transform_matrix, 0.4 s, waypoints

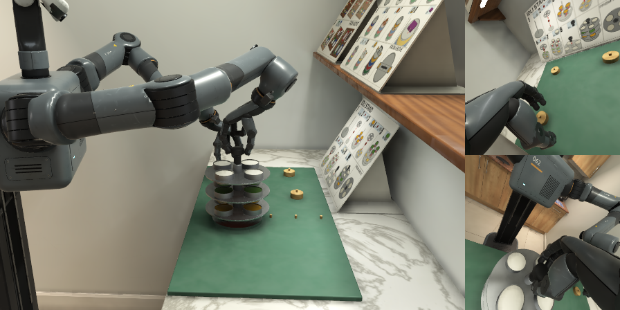R 540 -32 217, 0 -1 -100, -85 52 0, 35, tips 17 21 124, 26 73 125, 6 73 125, -13 41 67. L 556 265 101, 0 0 -100, -87 -50 1, 56, tips 17 -10 124, 27 -82 125, 6 -83 124, -13 -41 66. Base. Camera 344 -1139 561, 15 94 -31, 99 -16 0
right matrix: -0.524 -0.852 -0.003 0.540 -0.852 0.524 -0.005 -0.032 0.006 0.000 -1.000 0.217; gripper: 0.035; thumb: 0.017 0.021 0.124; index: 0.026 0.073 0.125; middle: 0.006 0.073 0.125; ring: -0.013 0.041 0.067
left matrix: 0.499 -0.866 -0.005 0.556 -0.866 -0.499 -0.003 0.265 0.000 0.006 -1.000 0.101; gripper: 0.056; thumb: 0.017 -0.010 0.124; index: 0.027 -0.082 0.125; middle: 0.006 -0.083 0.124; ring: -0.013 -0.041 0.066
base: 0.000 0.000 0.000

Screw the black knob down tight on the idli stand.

right matrix: -0.828 -0.560 0.000 0.538 -0.560 0.828 -0.010 -0.032 0.006 -0.008 -1.000 0.217; gripper: 0.014; thumb: 0.018 0.038 0.119; index: 0.025 0.064 0.123; middle: 0.006 0.065 0.122; ring: -0.013 0.041 0.064
left matrix: 0.499 -0.866 -0.004 0.556 -0.866 -0.499 -0.003 0.264 0.000 0.005 -1.000 0.101; thumb: 0.017 -0.010 0.123; index: 0.026 -0.082 0.125; middle: 0.006 -0.083 0.125
